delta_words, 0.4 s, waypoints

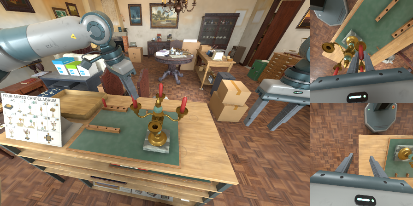R 391 296 260, 0 100 0, -96 0 28, 66. L -96 255 397, 22 96 18, -68 2 73, 19. Base. Camera 1444, 0 60 80, 100 0 0

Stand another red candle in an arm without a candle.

R right 0 L right 1 down 18 close 5 B500500500
